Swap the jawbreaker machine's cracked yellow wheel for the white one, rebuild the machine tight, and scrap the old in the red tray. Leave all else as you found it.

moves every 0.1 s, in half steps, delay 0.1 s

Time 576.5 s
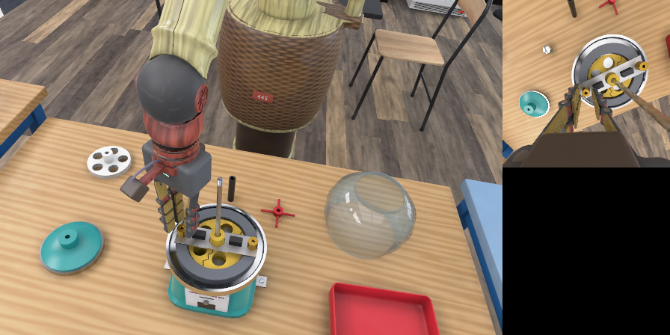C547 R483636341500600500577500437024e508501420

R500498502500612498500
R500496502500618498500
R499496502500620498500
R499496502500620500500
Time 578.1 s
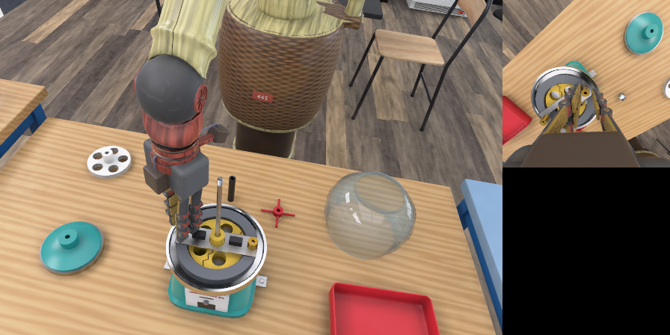C547 R482636341500600500435500576024e507501420

R500496502500618498500
R500496502500618498500
R499496502500620500500
R499496502500620500500
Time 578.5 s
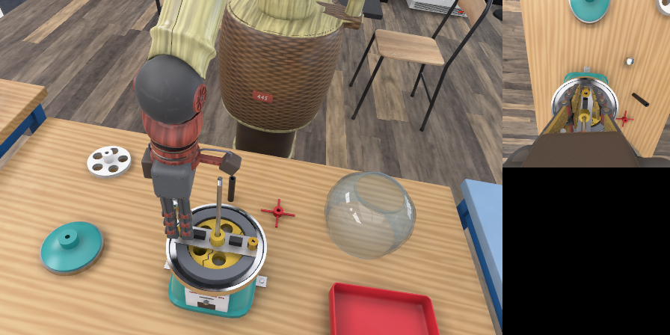C547 R482636341500600500526500596024e507501420

R500496502500620498500
R500498502500620498500
R499498502500618500484
R499496502500604500500
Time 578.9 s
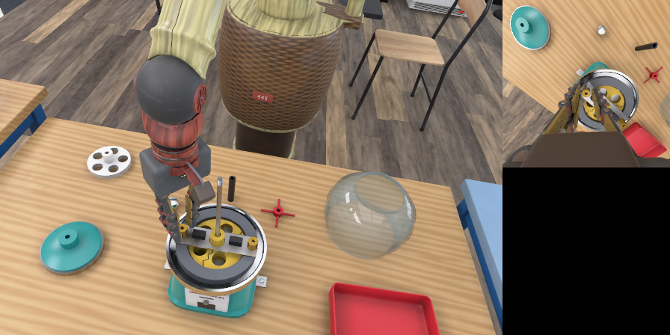C547 R482636341500600500591500542024e507501420

R500496502500584500500
R500496502500550500500
R500496502500514500500
R499496502498470500500
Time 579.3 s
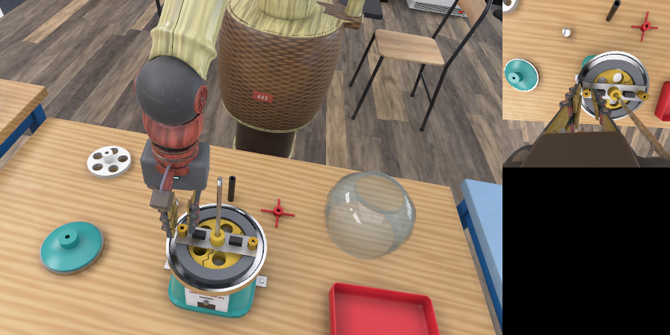C547 R483636341500600500600500493018e508501420

R499496502498434500500
R499496502500406500500
R499496502500388502500
R499496502500382502500
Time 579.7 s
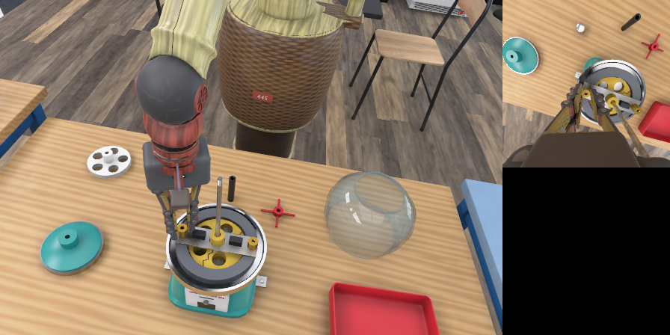C547 R483636341500600500590500543017e508501420

R499496502500380500500
R499496502498380500500
R499496502498380500500
R499496502500380502500
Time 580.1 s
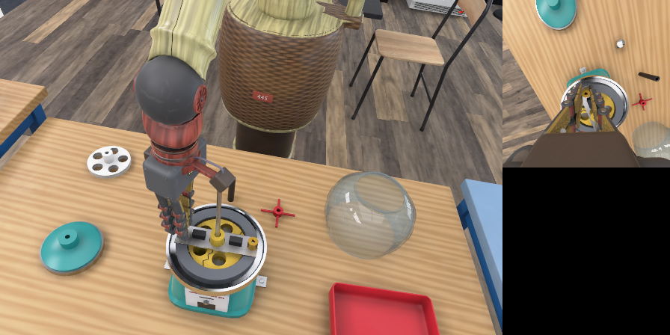C547 R482636341500600500525500597017e507501420

R499496502500380502500
R499496502500380500500
R499496502500380500500
R499496502500380502500
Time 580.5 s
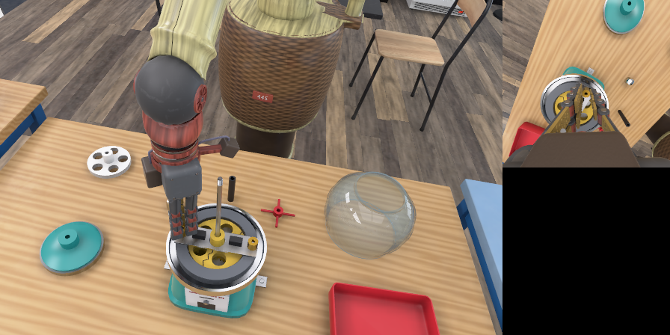C547 R482636341500600500442500581016e507501420

R499496504500380502500
R499496504500380502500
R499496504500380502500
R499496504500380502500
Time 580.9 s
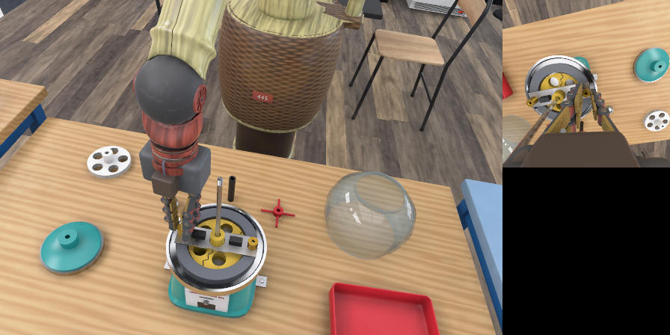C547 R482636341500600500402500519016e507501420

R499496504500380502500
R499496502500380502500
R497496503500380502500
R497496503500380502500
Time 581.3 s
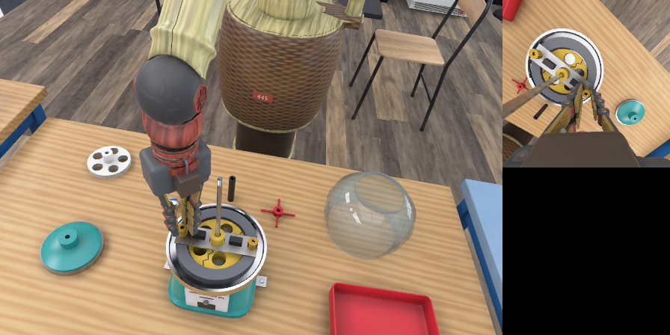C547 R483636341500600500430500429016e507501420

R497496503500380502500
R497496503499380502500
R497496503499380502500
R497496503499380502500
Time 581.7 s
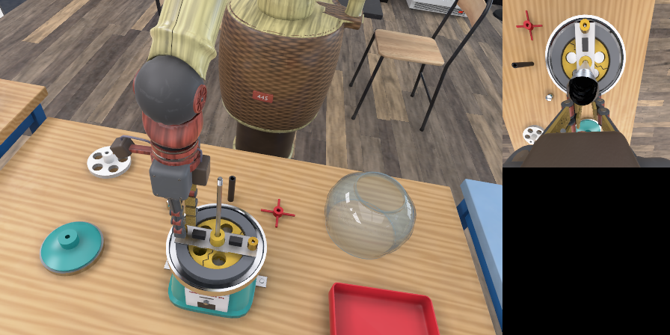C547 R483636341500600500510500400016e507501420

R497496503500382502500
R497496503500396502500
R497496503499416502510
R497496503499450502508
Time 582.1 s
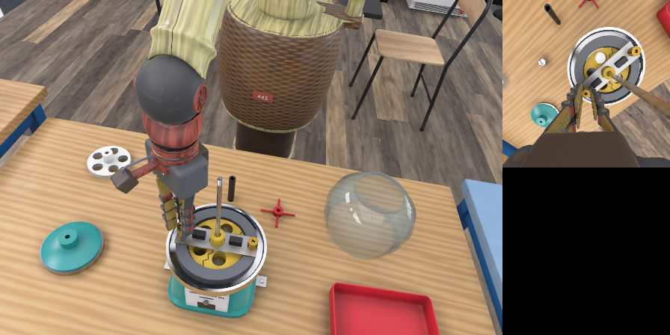C547 R483636341501600500578500437016e507501420

hold
R499496502500496500500
hold
R499496502
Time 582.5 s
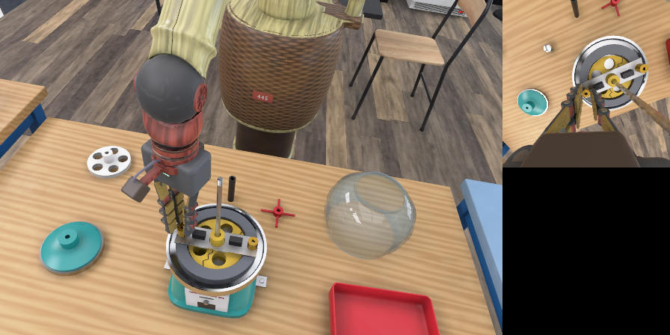C547 R483636341501600500587499450021e507501420

R499496502
hold
hold
R500496502500534500500
R500496502500570500500
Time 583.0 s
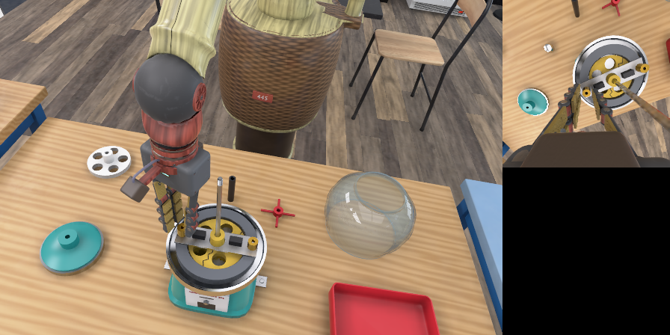C547 R482636341500600500585500448025e507501420

R499498502500596500500
R499498502500610500500
R499498502500618498500
R499496502500620498500
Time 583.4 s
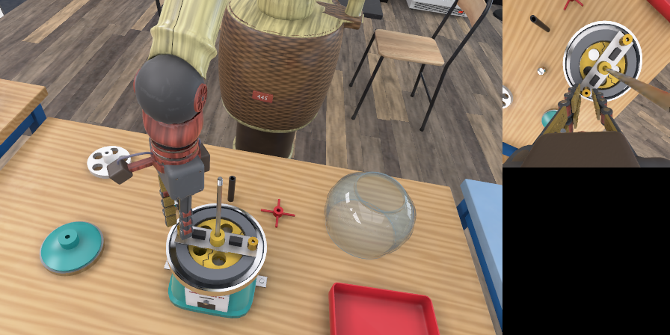C547 R482636341500600500530500404025e507501420

R499496502500620500500
R499496502500620500500
R500498502500620498500
R499498502500620498500
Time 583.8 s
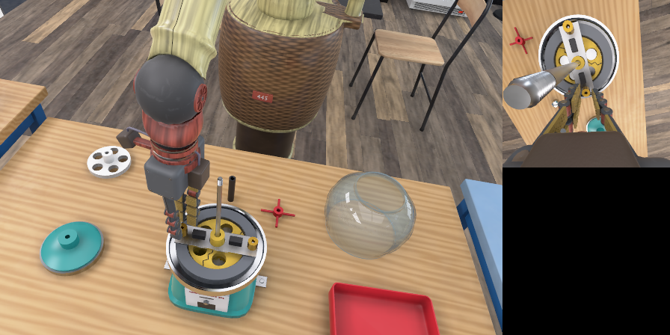C547 R482636341500600500446500416025e507501420

R499496502500620500500
R499496502500620500500
R501496504500620498500
R499498504500620498500
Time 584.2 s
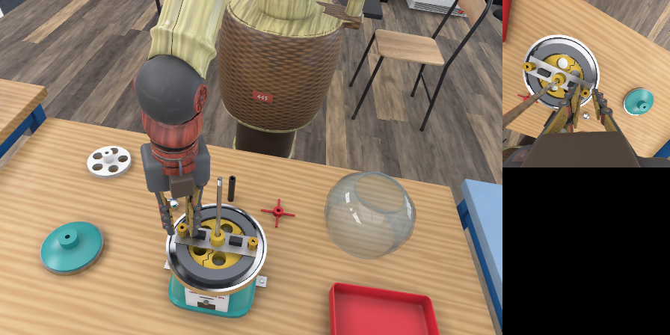C547 R482636341500600500401500488025e507501420

R499496502500620500500
R499496502500620500500
R500496502500620498500
R501498504498620499500
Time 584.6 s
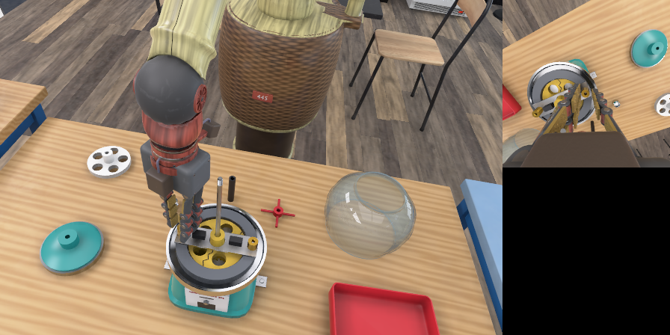C547 R482636341500600500427500568025e507501420

R501498504500620498500
R501496504500620498500
R500496502500620500500
R500496502500618500500
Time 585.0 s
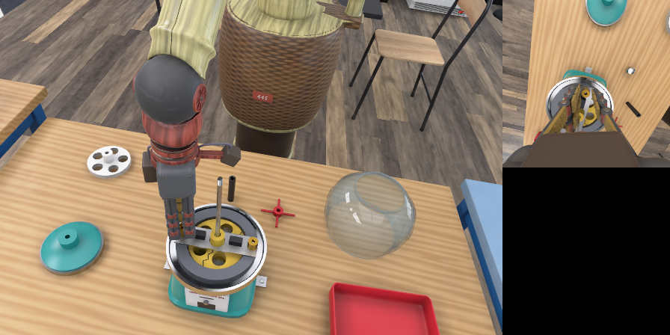C547 R482636341500600500506500600025e507501420

R500498502500618498500
R499498502500620498500
R499498502500620500500
R500496502500618500483
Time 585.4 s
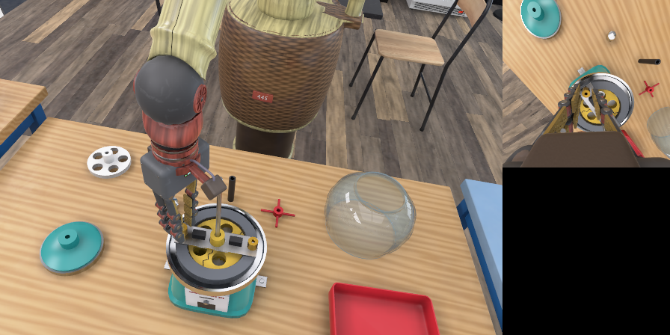C547 R482636341500600500580500560025e507501420

R500496502498604500500
R500496502498584500500
R500496502500550498500
R499496502500514498500
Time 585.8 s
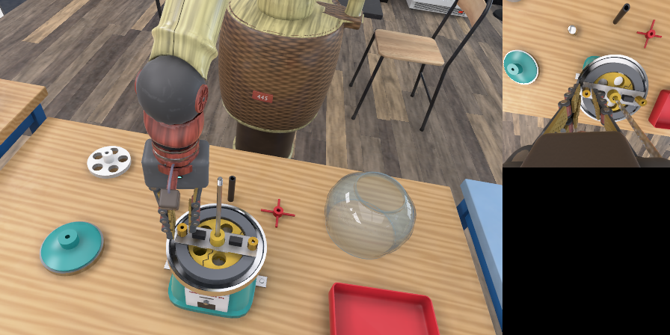C547 R482636341500600500600500501022e508501420

R499496502500470500500
R499496502500434502500
R499496502500406502500
R499496502500388500500
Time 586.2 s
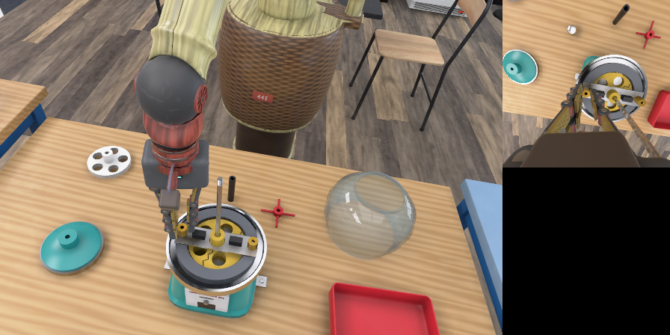C547 R483636341500600500597500524017e508501420

R499496502498382500500
R499496502499380502500
R499496502499380502500
R499496502500380502500
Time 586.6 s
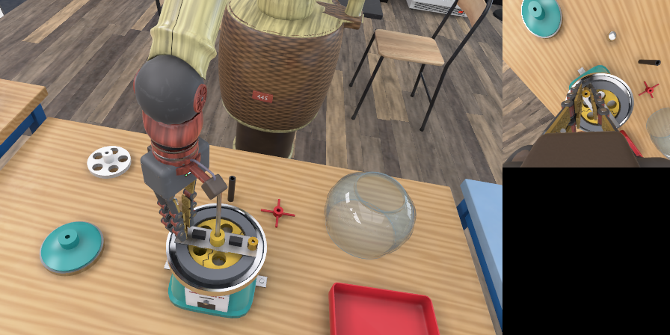C547 R483636341500600500545500589016e508501420

R499496502500380500500
R499496502500380500500
R499496502500380500500
R499496502500380502500
